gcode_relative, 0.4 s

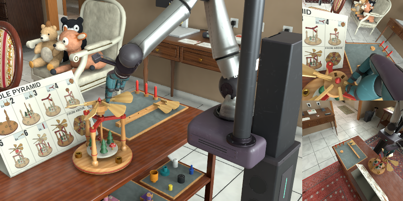R 451 259 255, 18 20 -96, 82 -57 4, 0, tips 15 37 125, 16 54 126, 7 45 65, -10 42 57, -22 41 53. Base. Camera -508 1060 790, 62 -67 -40, -73 -68 1

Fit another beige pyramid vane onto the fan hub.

G91 G1 X-5.6 Y6.4 Z-0.2 A0.1 B0.0 C-16.4 S0.0
